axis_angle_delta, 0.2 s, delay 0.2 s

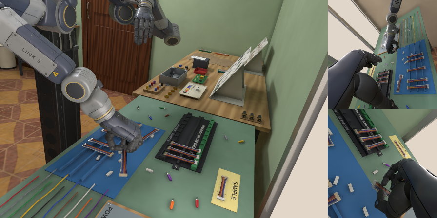R 396 -324 74, 0 0 -100, 89 45 0, 3, tips 18 33 107, 18 58 108, 6 45 63, -10 43 56, -22 42 51. L 248 39 319, 10 -24 -97, -37 89 -26, 96, tips 15 12 123, 21 -106 124, 4 -106 125, -13 -107 122, -28 -104 102. Base. Camera 633 -815 490, -24 87 -44, 94 33 12

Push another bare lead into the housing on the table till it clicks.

right position: 3.2 0.0 -0.9; rotation: 0.04 -0.01 -1.00 13.0; gripper: 0.0; thumb: 0.0 0.3 -0.2; index: 0.1 -0.4 -0.2; middle: 0.0 -0.1 0.2; ring: 0.0 0.0 0.1; little: 0.0 0.0 0.1
left position: 0.0 0.0 0.0; rotation: -0.86 0.50 -0.09 0.1
base: 0.0 0.0 0.0
